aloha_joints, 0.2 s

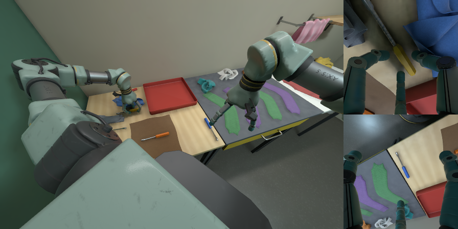R joints 95 5 -81 92 -128 124 135, 449 55 231, 0 0 -100, 0 100 0, 142, tips 0 -82 147, 71 41 147, -71 41 147. L joints 25 93 -52 101 -114 75 44, 314 573 23, 0 0 -100, 56 83 0, 47, tips 0 31 147, 27 -16 147, -27 -16 147. Torso joints 360. Base. Camera 84 53 590, 49 41 -77, 64 -77 0
[0.444, 1.615, -0.900, 1.755, -1.988, 1.312, 0.774, 0.33, 0.000, 0.031, 0.147, 0.027, -0.016, 0.147, -0.027, -0.016, 0.147, 1.656, 0.089, -1.406, 1.607, -2.233, 2.161, 2.350, 1.00, 0.000, -0.082, 0.147, 0.071, 0.041, 0.147, -0.071, 0.041, 0.147, 0.360, 0.000, 0.000, 0.000]

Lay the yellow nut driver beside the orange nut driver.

[0.436, 1.602, -0.905, 1.746, -1.995, 1.296, 0.782, 0.33, 0.000, 0.031, 0.147, 0.027, -0.015, 0.147, -0.027, -0.016, 0.147, 1.656, 0.090, -1.406, 1.607, -2.233, 2.161, 2.350, 1.00, 0.000, -0.082, 0.147, 0.071, 0.041, 0.147, -0.071, 0.041, 0.147, 0.360, 0.000, 0.000, 0.000]
